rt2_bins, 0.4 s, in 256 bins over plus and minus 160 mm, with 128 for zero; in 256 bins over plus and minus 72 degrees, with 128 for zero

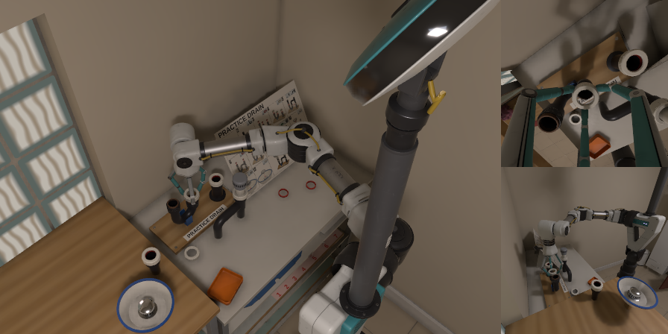R 709 -96 139, 0 0 -100, -88 -47 0, 47, tips 0 -28 198, 27 16 199, -26 16 199. Base. Camera -141 495 1522, 44 -46 -77, -72 -69 0

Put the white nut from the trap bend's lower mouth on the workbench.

0 91 122 171 128 128 126 209 128 128 128 128 128 128 128 128 128 128 128 128
